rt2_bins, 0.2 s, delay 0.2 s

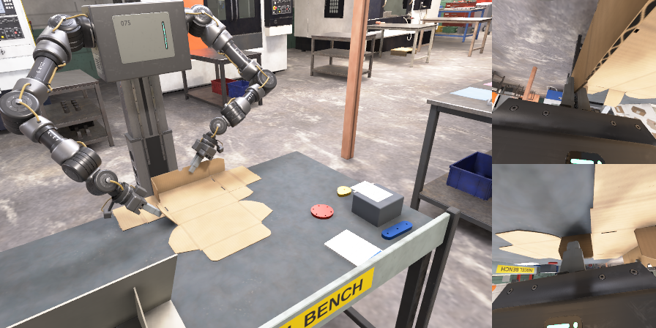R 528 -179 51, 12 66 -74, -99 4 -12, 0. L 326 35 63, 1 -69 -72, 100 1 1, 3. Base. Camera 1476 -388 680, -77 46 -45, 53 84 -5

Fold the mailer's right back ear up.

0 128 149 129 107 132 127 255 128 128 128 128 128 128 255 128 128 128
